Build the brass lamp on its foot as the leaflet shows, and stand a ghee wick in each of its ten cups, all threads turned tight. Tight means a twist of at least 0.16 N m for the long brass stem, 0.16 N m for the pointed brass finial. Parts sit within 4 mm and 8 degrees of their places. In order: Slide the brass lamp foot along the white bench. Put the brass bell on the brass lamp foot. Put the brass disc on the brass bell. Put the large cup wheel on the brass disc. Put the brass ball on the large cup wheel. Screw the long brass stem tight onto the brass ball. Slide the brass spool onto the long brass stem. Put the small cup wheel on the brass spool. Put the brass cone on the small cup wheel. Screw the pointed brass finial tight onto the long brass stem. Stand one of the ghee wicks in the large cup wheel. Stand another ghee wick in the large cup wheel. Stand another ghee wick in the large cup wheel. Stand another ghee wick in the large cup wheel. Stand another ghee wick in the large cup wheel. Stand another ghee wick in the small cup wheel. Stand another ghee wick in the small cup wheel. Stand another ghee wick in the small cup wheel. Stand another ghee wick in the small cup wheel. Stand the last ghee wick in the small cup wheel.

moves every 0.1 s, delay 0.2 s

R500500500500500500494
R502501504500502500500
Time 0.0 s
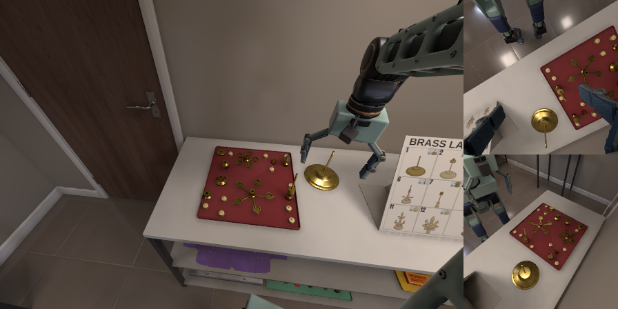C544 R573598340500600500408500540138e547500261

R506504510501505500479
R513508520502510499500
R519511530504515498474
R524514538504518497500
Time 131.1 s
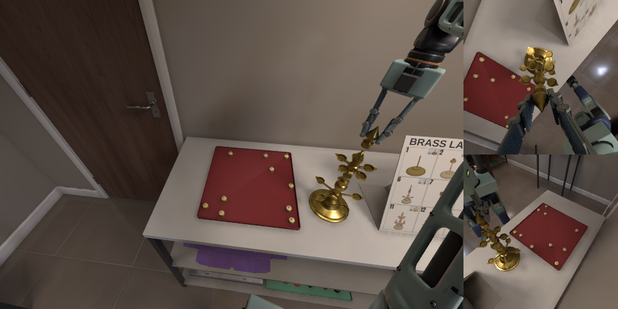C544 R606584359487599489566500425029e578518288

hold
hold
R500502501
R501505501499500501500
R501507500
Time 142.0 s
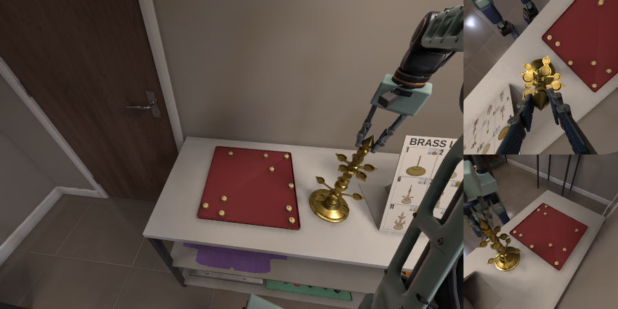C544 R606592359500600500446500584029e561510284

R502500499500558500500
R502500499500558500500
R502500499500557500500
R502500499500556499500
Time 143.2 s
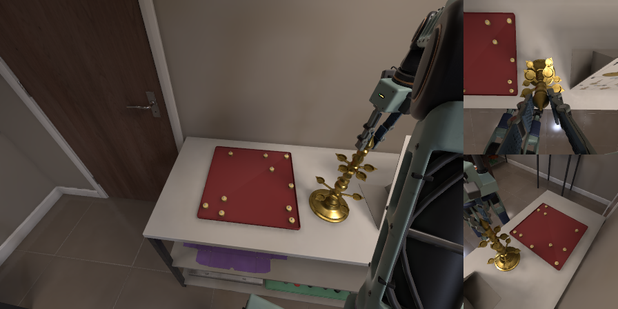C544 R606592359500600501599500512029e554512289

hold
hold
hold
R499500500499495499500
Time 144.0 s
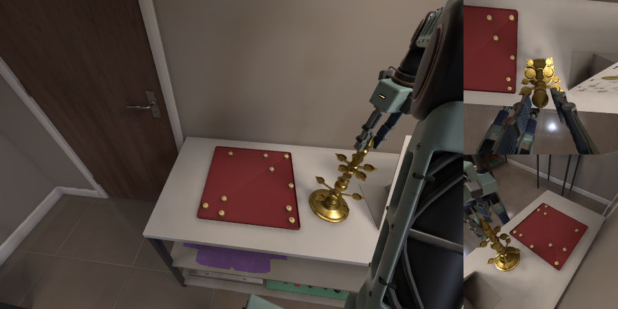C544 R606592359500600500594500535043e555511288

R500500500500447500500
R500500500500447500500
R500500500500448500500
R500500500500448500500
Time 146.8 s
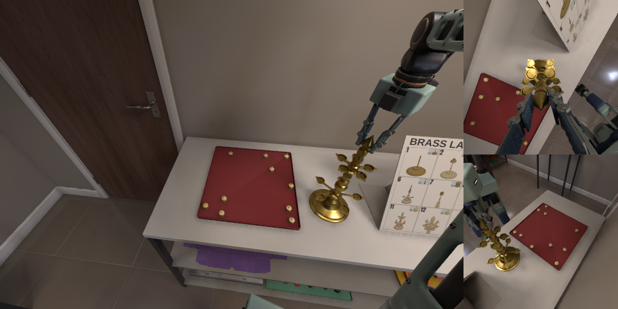C544 R606592359500600501553500415029e573511279

R500500499500555500500
R500500499500557500500
R500500499500558500500
R500500499500557500500
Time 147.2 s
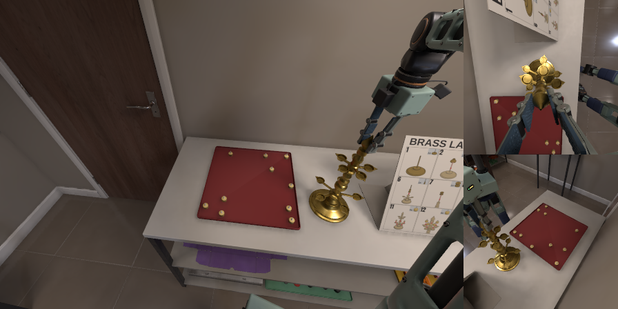C544 R606592359500600501489501401029e570510280

R500500499500558500500
R501500500500557500500
R501500500500557500500
R501500500500556500500
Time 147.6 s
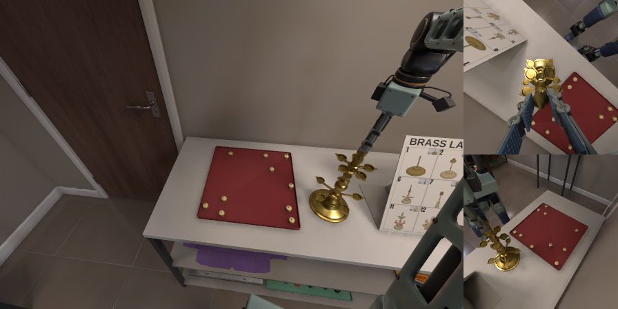C544 R606592359500600501417501444029e567510281

R501500500500557500500
R501500500500557500500
R501500500500556500500
R501500500500557500500
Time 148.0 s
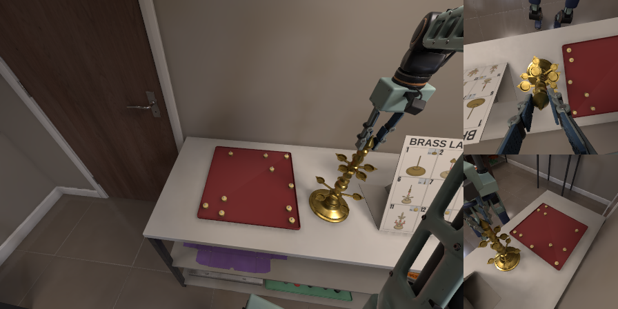C544 R606592359500600500407500536029e564510283

R501500500500556500500
R501500500500557500500
R502500500500556500500
R502500499500556500500
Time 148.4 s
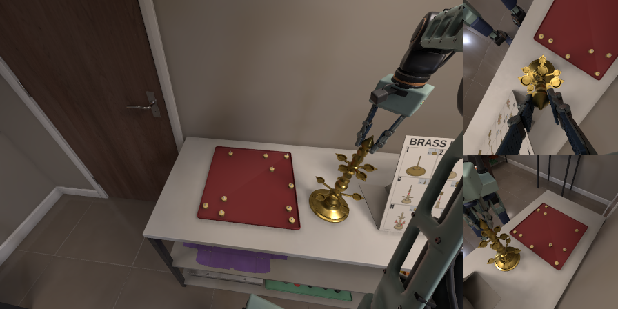C544 R606592359500600500456500590029e561510285

R502500499500557500500
R502500499500557500500
R502500499500558499500
R501500499500557499500
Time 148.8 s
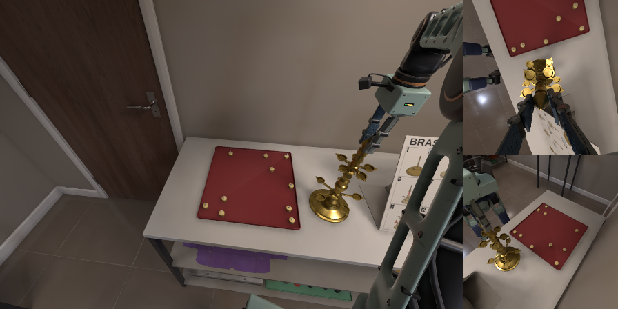C544 R606592359499600500539500592029e558511287

R501500499500556500500
R501500499500553500500
R501500498500533499500
hold
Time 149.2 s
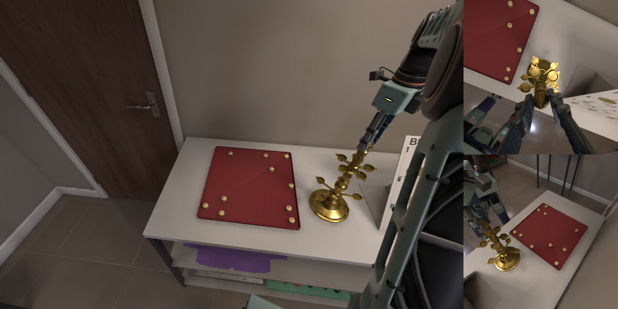C544 R606592359499600501595500531029e555511288

R501500499500502500500
hold
hold
R501500498499499500513
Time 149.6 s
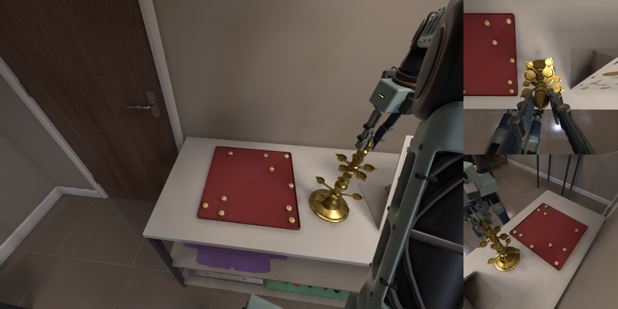C544 R606592359500600501599500512029e554511289

hold
hold
hold
R499500501500496500500
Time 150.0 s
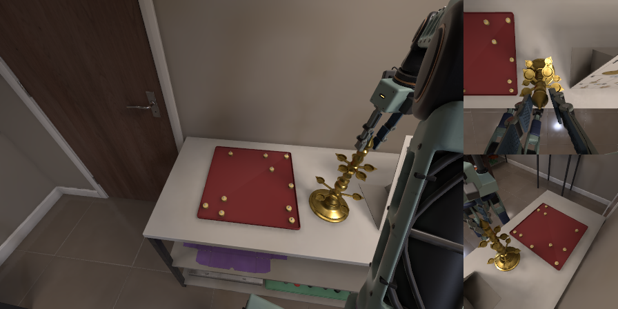C544 R606592359500600500599500512043e554512289

R500500501500478500500
R500500500500459500500
R500500499501450500500
R500500500501447500500
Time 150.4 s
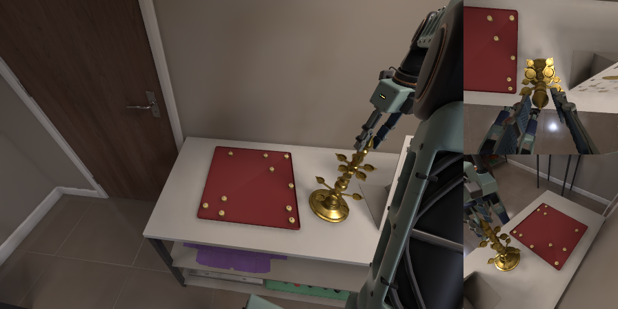C544 R606592359500600500594500534043e556511288

R500500500500447500500
R500500500500447500500
R500500500500448500500
R500500500500448500500
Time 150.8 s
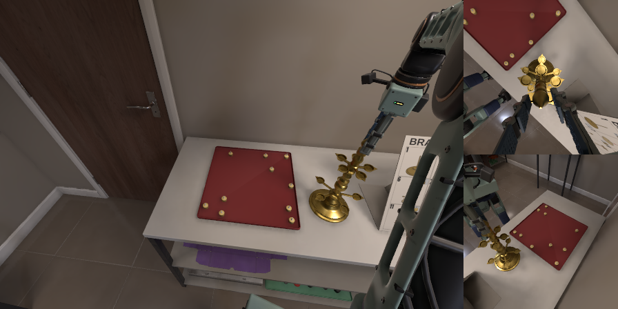C544 R606592359500600500532500595043e559511286

R500500501500448500500
R500500500500448500500
R500500500500448500500
R500500500500448500500
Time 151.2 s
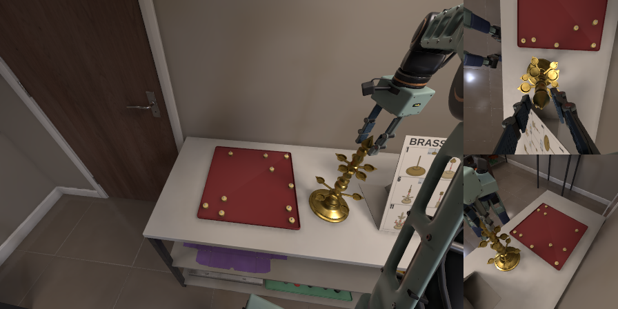C544 R606592359500600500464500593043e561510284

R500500500500448500500
R500500500500447500500
R500500500500448500500
R501500500500447500500
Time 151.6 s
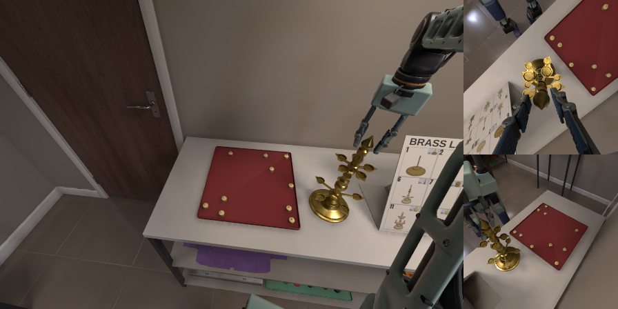C544 R606592359500600500409500541043e564510283

R500500500500448500500
R500500500500448500500
R500500500500447500500
R500500500500447500500
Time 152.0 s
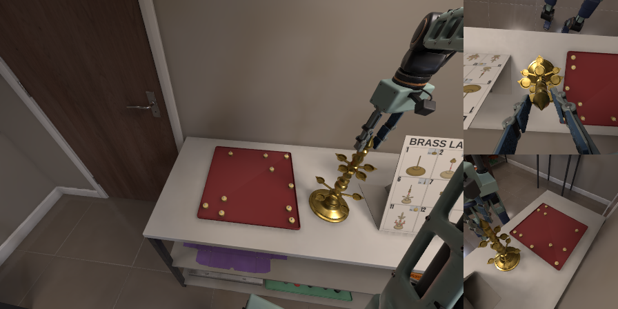C544 R606592359500600500407500464043e567510281

R500500500500448500500
R500500500500447500500
R500500500500448500500
R500500500500448500500e503500498
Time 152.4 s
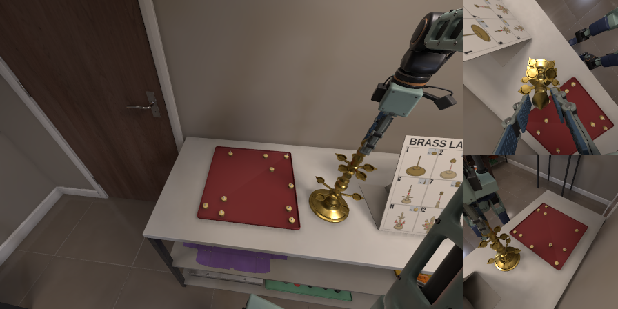C544 R606592359500600500461500408043e570510280

R500500500500448500500
R499500500500451500460
R501500500500470500460
R501500500500489500460
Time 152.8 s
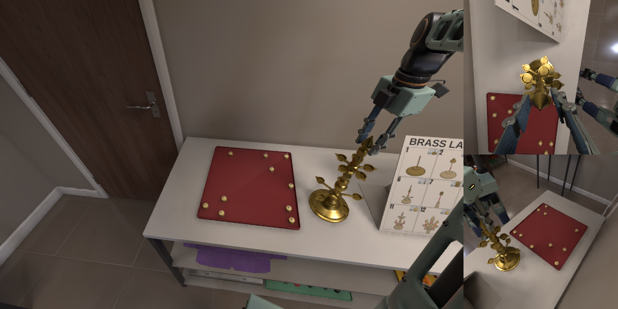C544 R606592359500600500538500407043e572511279

R499500500500499500464
hold
hold
R500500499500504500500
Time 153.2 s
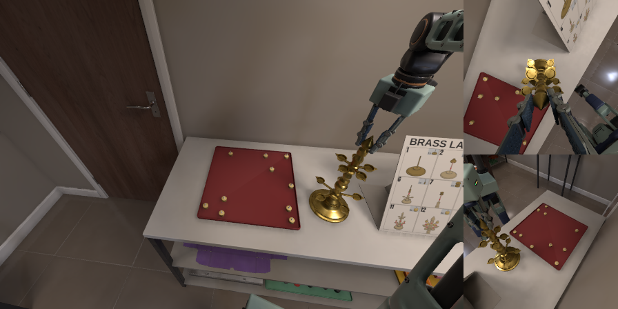C544 R606592359500600500554500416029e572511279

R500500499500524500500
R500500499500546500500
R500500499500555500500
R500500499500557500500
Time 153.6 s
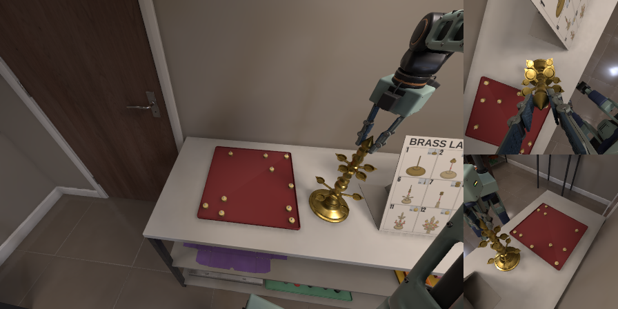C544 R606592359500600500522500402029e571511279

R500500499500557500500
R500500499500557500500
R500500500500557500500
R500500500500557500500
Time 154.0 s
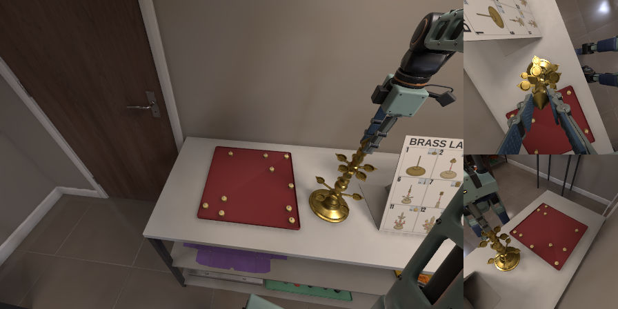C544 R606592359500600500440500420029e568510281

R500500500500556500500
R501500500500557500500
R501500500500557500500
R501500500500558500500
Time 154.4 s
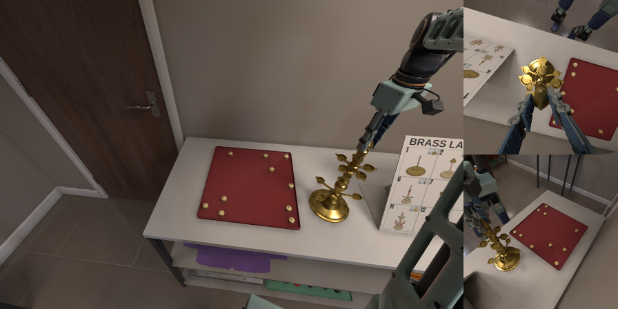C544 R606592359500600500402500482029e565510282

R501500500500556500500
R501500500500557500500
R501500500500558500500
R502500500500556500500
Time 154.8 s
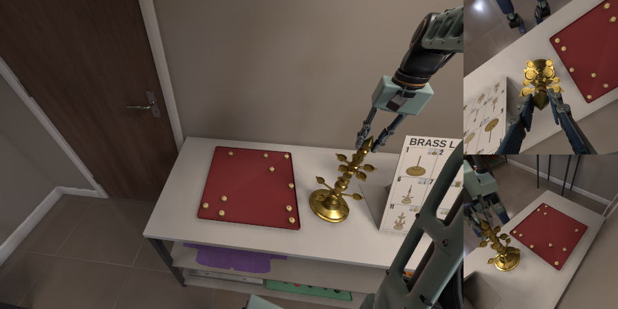C544 R606593359500600500422500563029e562510284

R502500500500557500500
R502500499500556500500
R502500499500556500500
R502500499500558500500
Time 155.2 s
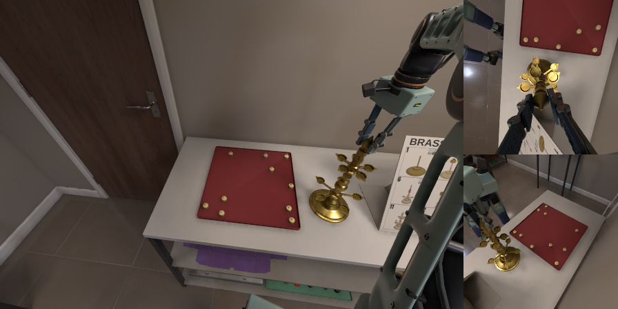C544 R605593359500600500496500600029e559511286

R502500499500558500500
R502500499500557500500
R502500499500557500500
R501500498499554500500
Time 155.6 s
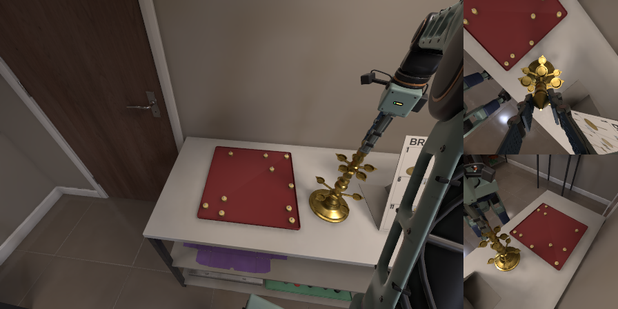C544 R606593359499600501573500568029e556511288

R501500498499533500500
hold
hold
hold
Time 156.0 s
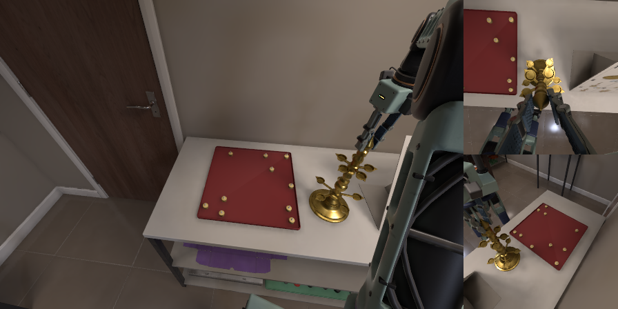C544 R606593359500600501599500513029e554512289

R501500498499500500513
hold
hold
hold
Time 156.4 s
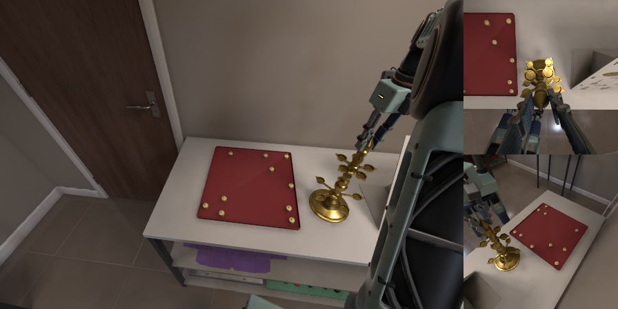C544 R606593359500600500599500512036e554512289

hold
hold
R500500500500488500500
R500500500500467500500
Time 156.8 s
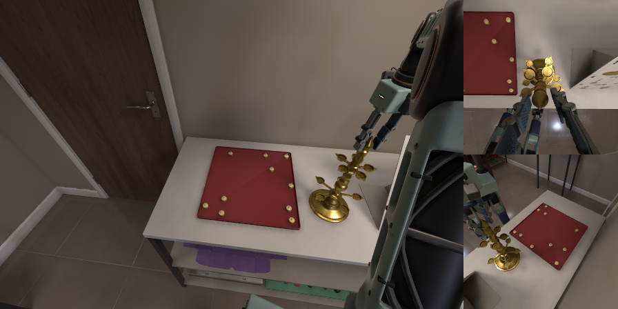C544 R606593359500600500599500513043e554512289

R500500500500452500500
R500500500501448500500
R500500500501448500500
R500500500500448500500
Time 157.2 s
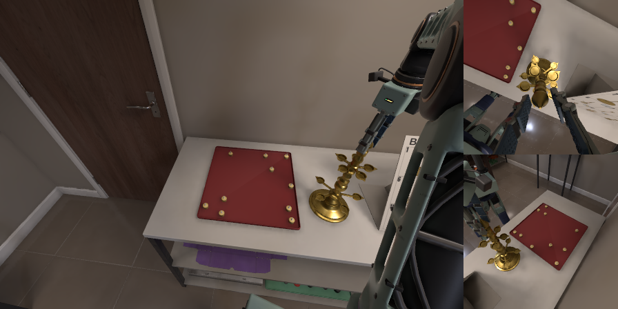C544 R606593359500600500573500568043e556511287

R500500500500448500500
R500500501500448500500
R500500500500448500500
R500500500500449500500
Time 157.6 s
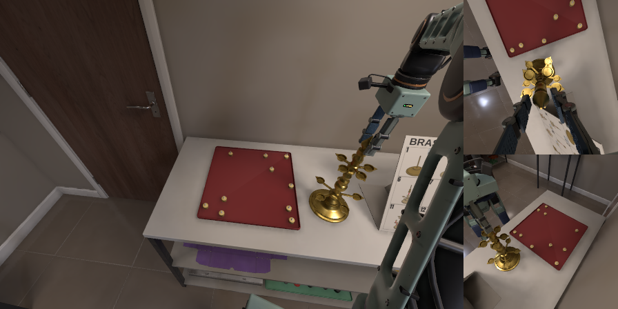C544 R606593359500600501502499600043e559510286

R500500500500448500500
R500500500500448500500
R500500500500448500500
R500500500500448500500
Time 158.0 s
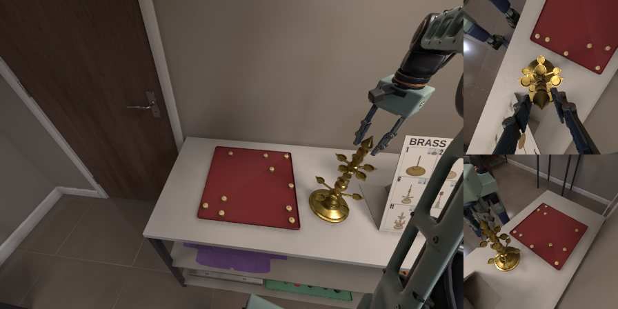C544 R606593359500600500431500573043e562510284

R500500500500448500500
R500500500500447500500
R500500500500448500500
R500500500500448500500
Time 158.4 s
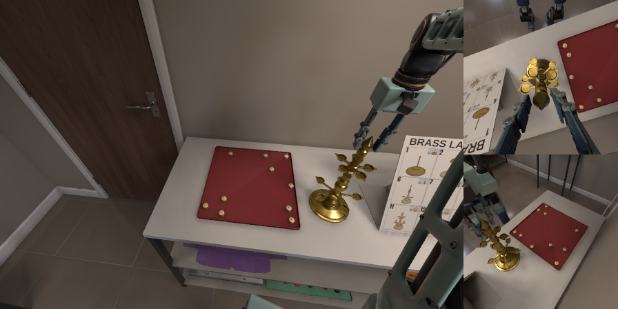C544 R606593359500600500400500501043e565510282

R500500500500448500500
R500500500500449500500
R500500500500448500500
R500500500500448500500
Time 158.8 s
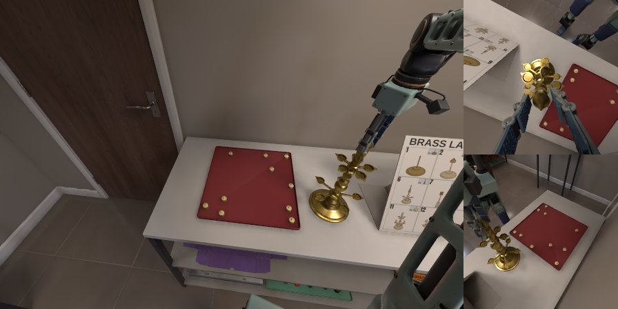C544 R606593359500600500436500423043e568510281

R500500500500448500500
R500500500500448500500
R500500500500449500500
R500500500500448500500
